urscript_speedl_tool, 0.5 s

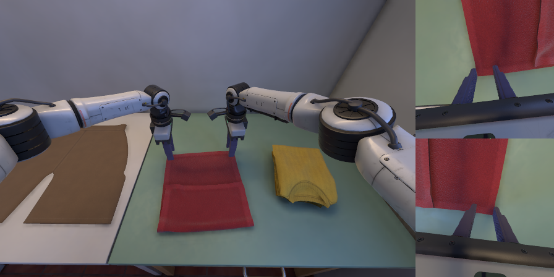R 96 516 449, 0 100 0, -8 0 100, 40. L -152 514 429, 0 100 0, 8 0 -100, 39. Base. Head 3 45. Camera 1361, 0 71 71, 100 0 0

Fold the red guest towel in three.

speedl(in_tool([-0.003, 0.001, 0.045, -0.02, 0.00, 0.00]), a=5) # right
rq_move(169) # right
speedl(in_tool([0.000, 0.000, 0.046, 0.01, -0.01, -0.01]), a=5) # left
rq_move(170) # left
set_base([0.000, 0.000, 0.000])
set_head([0.00, 0.00])
